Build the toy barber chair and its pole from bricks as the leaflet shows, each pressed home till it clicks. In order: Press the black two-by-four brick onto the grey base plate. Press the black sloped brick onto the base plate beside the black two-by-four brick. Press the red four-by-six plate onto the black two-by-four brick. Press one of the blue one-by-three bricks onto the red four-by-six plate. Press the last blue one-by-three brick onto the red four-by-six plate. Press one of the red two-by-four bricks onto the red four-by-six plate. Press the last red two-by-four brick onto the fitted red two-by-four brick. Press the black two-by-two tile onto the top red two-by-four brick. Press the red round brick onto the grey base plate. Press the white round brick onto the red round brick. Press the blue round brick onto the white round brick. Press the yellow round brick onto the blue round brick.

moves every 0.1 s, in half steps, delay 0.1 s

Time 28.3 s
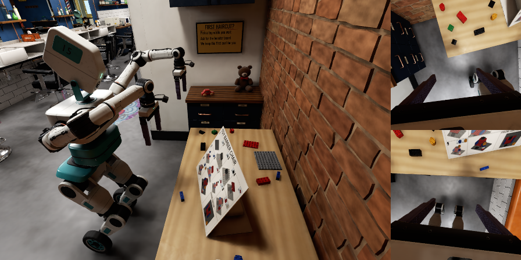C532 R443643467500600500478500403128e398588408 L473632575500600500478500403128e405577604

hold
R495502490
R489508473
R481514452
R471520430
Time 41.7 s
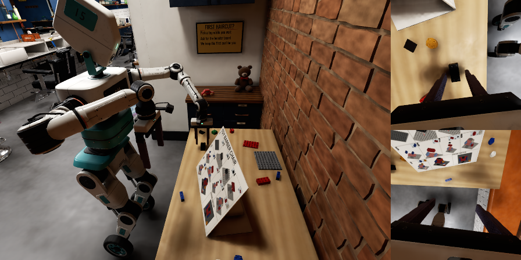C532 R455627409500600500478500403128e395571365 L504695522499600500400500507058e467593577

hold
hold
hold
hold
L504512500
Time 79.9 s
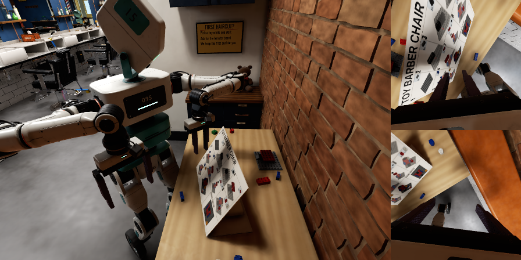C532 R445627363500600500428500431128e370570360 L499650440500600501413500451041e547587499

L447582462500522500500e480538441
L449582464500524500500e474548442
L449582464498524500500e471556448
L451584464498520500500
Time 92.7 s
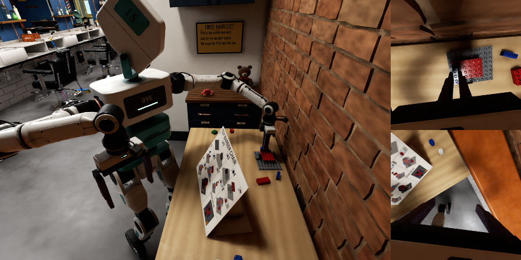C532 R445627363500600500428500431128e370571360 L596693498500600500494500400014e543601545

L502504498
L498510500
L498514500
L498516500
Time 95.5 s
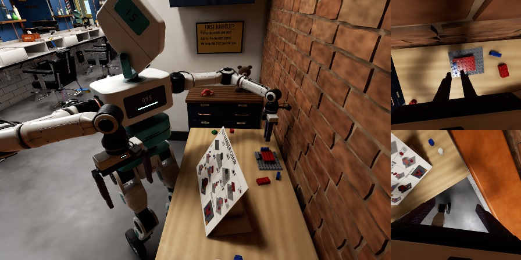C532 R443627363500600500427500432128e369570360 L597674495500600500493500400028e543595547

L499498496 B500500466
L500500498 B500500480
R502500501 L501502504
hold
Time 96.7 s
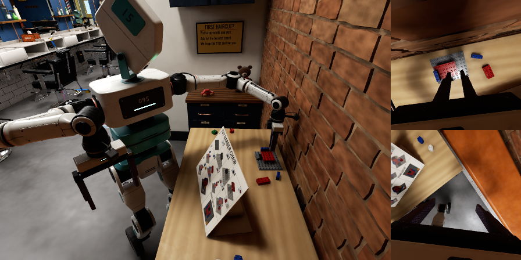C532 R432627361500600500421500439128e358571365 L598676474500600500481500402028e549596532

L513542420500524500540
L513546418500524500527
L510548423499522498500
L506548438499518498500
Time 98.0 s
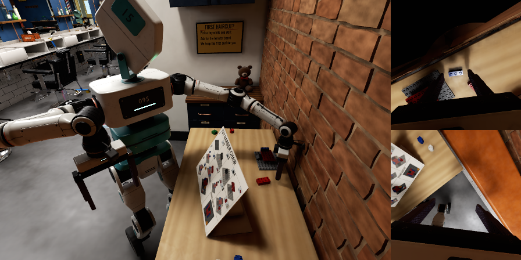C532 R432627361500600500421500439128e358571365 L601696450500600500458500409074e549608500

L502500499500500500494
hold
hold
hold
L500506500
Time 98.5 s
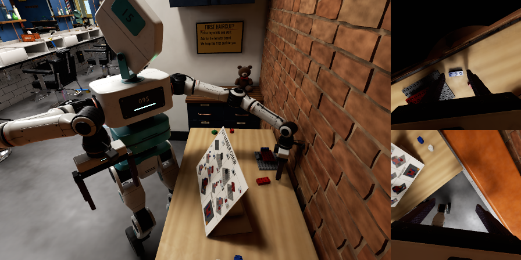C532 R432627361500600500421500439128e358571365 L602696450500600500458500409068e549608500

L500518500
L500524500
L500524500
L500516500
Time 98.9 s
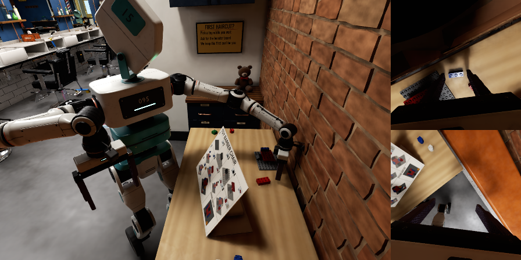C532 R432627361500600500421500439128e358571365 L602699450500600500458500409068e549610499

L500506500
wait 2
L500500500500500500460
L500500500500500500460
L500500500500500500460
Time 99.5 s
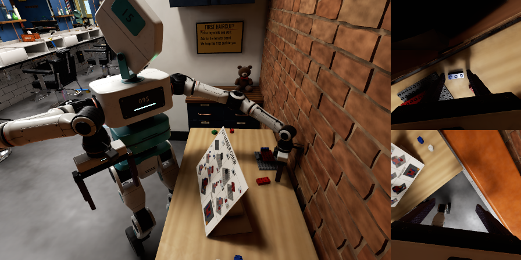C532 R432627361500600500421500439128e358571365 L602701450500600500458500409068e548611498

hold
L500500500500500500460
L500500500500500500490
L500500500500500500490
L500500500500500500490
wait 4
L501482502
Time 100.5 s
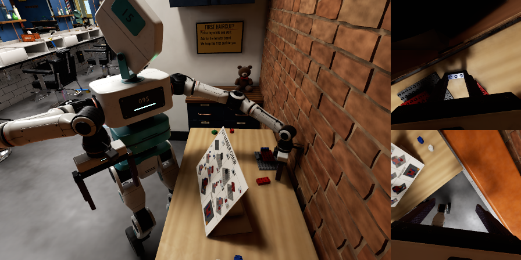C532 R432627361500600500421500439128e358571365 L602701450500600500458500409046e548611498

L500466506500502500500e510476522
L497462513500512500500
L493468519500524500500
L493476521501530502500
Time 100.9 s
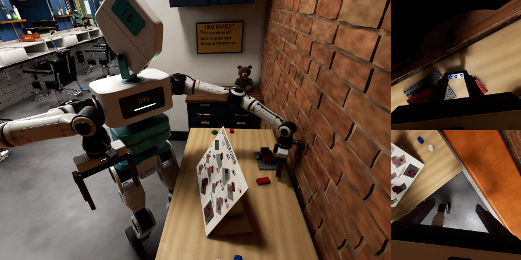C532 R432627361500600500421500439128e358571365 L602696451501600500454500411046e550607502

L494482522501534502500
L494486524500534500500
L495486526500534500500
L497486526501534502500
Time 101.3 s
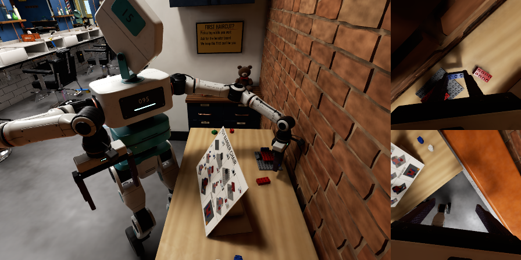C532 R432627361500600500421500439128e358571365 L600691456500600500434500425046e551605510

L496486524501534502500
L496486524500536500500
L495486526500536500500
L494488524500534500500
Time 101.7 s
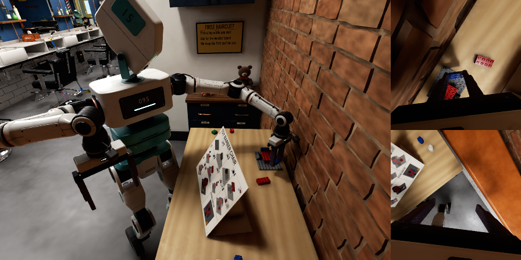C532 R432627361500600500421500439128e358571365 L599688462500600500416500445046e551603517

L494488524500534500500
L493490527500534500500e499486527
L493492527500534500500
L493492527501534502500
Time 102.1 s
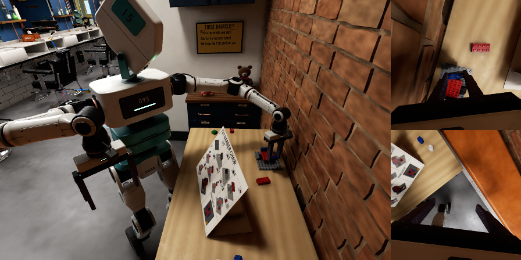C532 R432627361500600500421500439128e358570365 L598685467500600500405500469046e551601523

L495494528501534502500
L493498529500534500500
L493504529500532500500
L494514524500522500500
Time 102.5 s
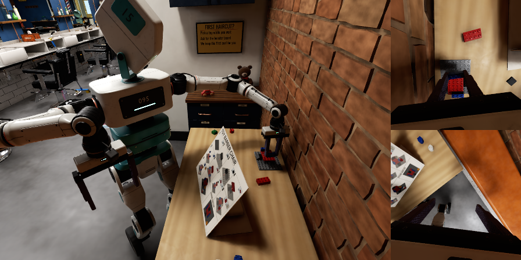C532 R432627361500600500421500439128e358570365 L596684473500600500400500495046e549599529

L496526516
L498522509500502500500
L501514502
L502506499
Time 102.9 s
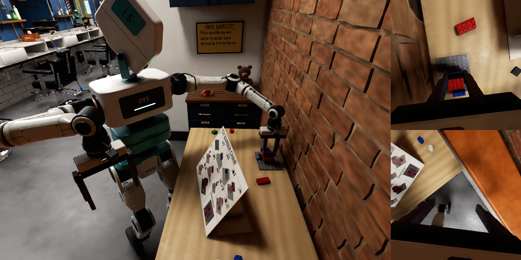C532 R432627361500600500421500439128e358570365 L595688477500600500400500506046e549600532

hold
hold
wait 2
L498512501
L498522501
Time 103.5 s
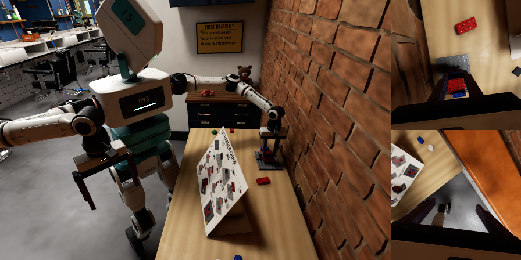C532 R432627361500600500421500439128e358570365 L596689477500600500400500505046e549600532

L498520499
L499510498
L501502502
L501502504
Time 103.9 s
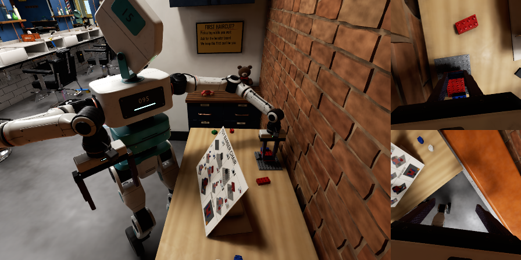C532 R432627361500600500421500439128e358570365 L595693477500600500400500505046e549601531

L502502501
L503502497
L498502499
L494502502
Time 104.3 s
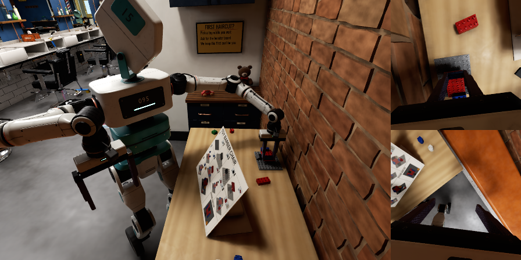C532 R432627361500600500421500439128e358570365 L596693477500600500400500505046e549601531

L497506503
L502510501
L502514501
L502516501
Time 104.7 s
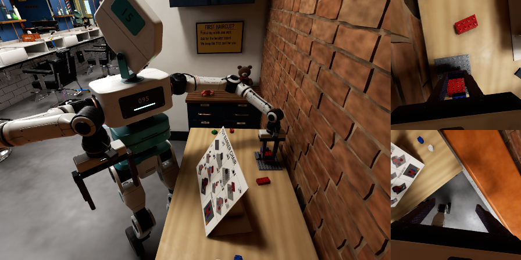C532 R432627361500600500421500439128e358570365 L595693477500600500400500505046e549602531

hold
hold
hold
L500506500
L500502500500500500514
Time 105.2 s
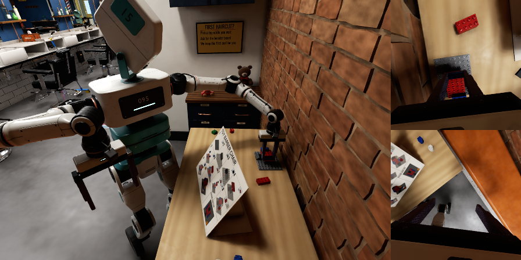C532 R432627361500600500421500439128e358570365 L595693477500600500400500505046e549602531

hold
L500500500
hold
hold
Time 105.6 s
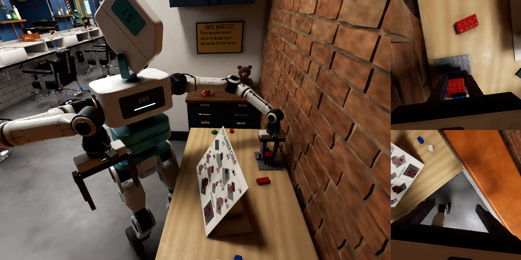C532 R432627361500600500421500439128e358570365 L595693477500600500400500505046e549602531

hold
hold
hold
L499482496
L495466491500502500497
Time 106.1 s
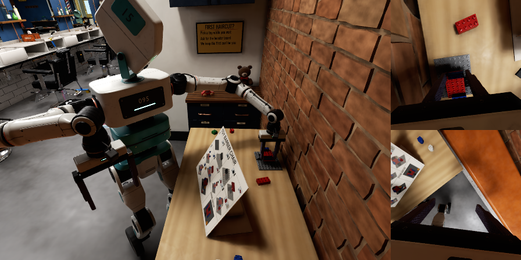C532 R432627361500600500421500439128e358570365 L595693477500600500400500505060e549602531

L492464479500512500500
L488474472500524500500
L487484468500530500500
L487492468500534500500e505494482
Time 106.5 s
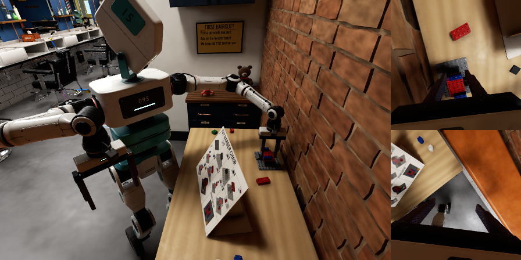C532 R432627361500600500421500439128e358570365 L593686472500600500402500517057e549600531

L487496468500536500500
L487498468500536500500
L488500470500534500500
L487502468500534500500
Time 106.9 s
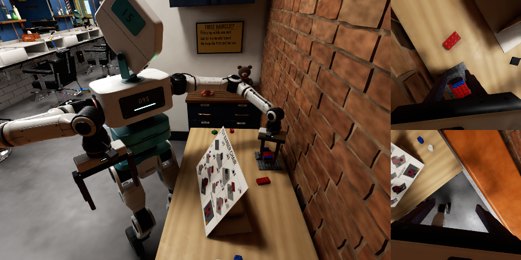C532 R432627361500600500421500439128e358571365 L590685466500600500410500543057e550600527

L487504468500536500500
L488504470500536500500
L488504470500534500500
L488504470500534500500
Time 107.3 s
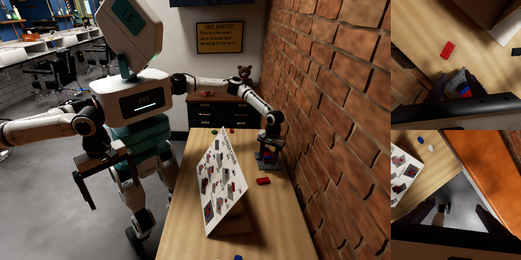C532 R432627361500600500421500439128e358570365 L588686459500600500425500566057e551601522

L488506470500534500500
L488506470500534500500
L486506471500536500500
L486506471500536500500
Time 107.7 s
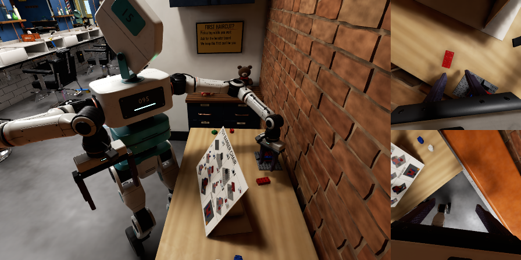C532 R432627361500600500421500439128e358570365 L585687452500600500444500583057e551602517

L486506473500534500500e502498477
L486508471500534500500
L486512471500534500500
L486520471500532500500
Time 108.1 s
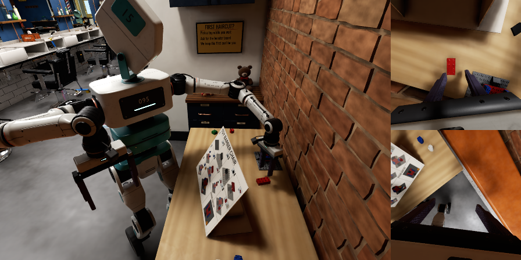C532 R432627361500600500421500439128e358571365 L581689445500600501472499596057e551603511

L490528478498522501500
L492532486498510501500
L496524495
L499514498
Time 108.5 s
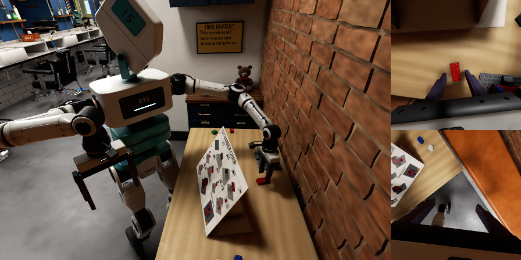C532 R432627361500600500421500439128e358571365 L580695442500600500482500598057e551605508

hold
L500502500
hold
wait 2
L498512501
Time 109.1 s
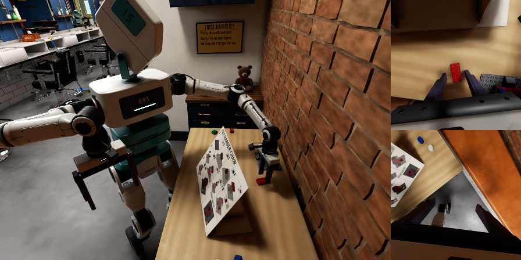C532 R432627361500600500421500439128e358571365 L580696441500600500482500598057e550606507

L494524500
L494526500
L498520501
L498512501
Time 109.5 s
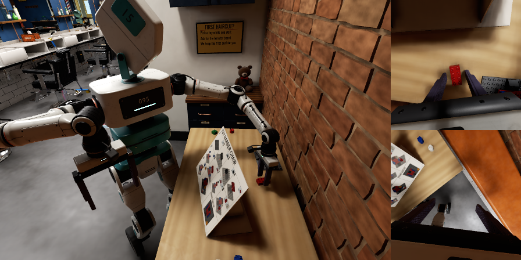C532 R432627361500600500421500439128e358571365 L579700441500600500482500598057e550608506

hold
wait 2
L500500500500500500460
L500500500500500500460
L500500500500500500460
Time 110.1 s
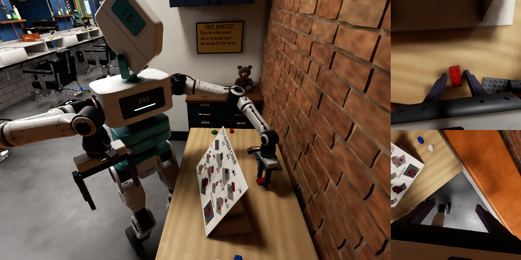C532 R432627361500600500421500439128e358571365 L578702441500600500482500598057e550609506

hold
L500500500500500500462
hold
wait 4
L503482503
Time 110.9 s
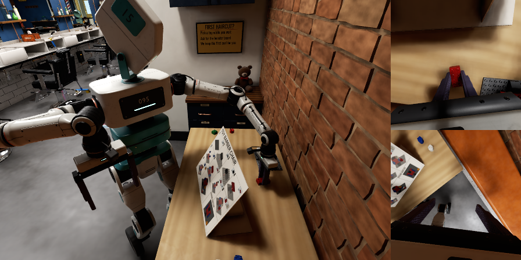C532 R432627361500600500421500439128e358571365 L578702442500600500482500598030e550609506

L505464509500498500500
L510456522500488500500
L515460533500476500500
L516468537500468500500
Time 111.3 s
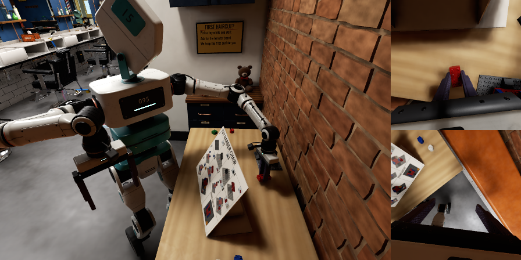C532 R432627361500600500421500439128e358571365 L580695444500600500478500598030e551606510

L516476537500466500500e504480528
L516480537501466502500
L516480537501464502500
L518482536502464499500
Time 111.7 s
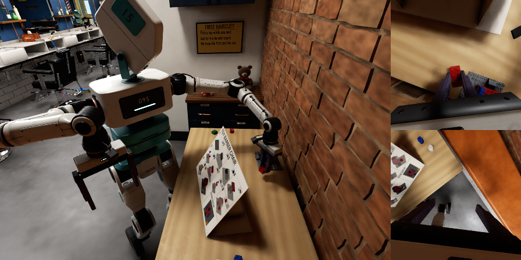C532 R432627361500600500421500439128e358571365 L584689453500600500451500587030e551601519

L518482536502466499500
L520482536500466500500
L521484538500464500500
L519484538500464500500
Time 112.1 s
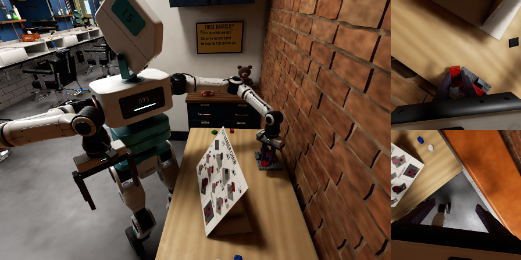C532 R432627361500600500421500439128e358571365 L587685460500600500432500574030e551600523

L519484538500464500500
L521486538500464500500
L521488538500466500500
L519490540502466499500
